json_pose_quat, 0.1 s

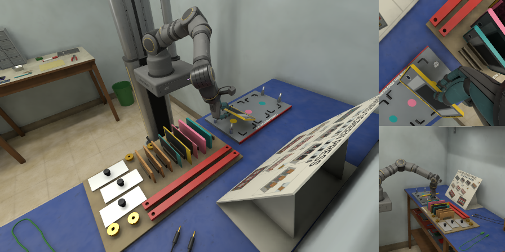R 553 23 862, -1 88 -47, 0 -47 -88, 2, tips 12 31 104, 20 45 106, 6 45 105. Base. Camera 945 -419 1288, -64 41 -64, 60 80 -9
{"arm": {"position": [0.553, 0.023, 0.862], "rotation": [0.514, -0.858, 0.000, 0.003], "gripper": 0.002, "thumb": [0.012, 0.031, 0.104], "index": [0.020, 0.045, 0.106], "middle": [0.006, 0.045, 0.105]}, "base": [0.000, 0.000, 0.000]}

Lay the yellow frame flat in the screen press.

{"arm": {"position": [0.553, 0.023, 0.858], "rotation": [0.515, -0.857, 0.003, 0.003], "gripper": 0.000, "thumb": [0.014, 0.044, 0.099], "index": [0.018, 0.038, 0.103], "middle": [0.005, 0.040, 0.102]}}
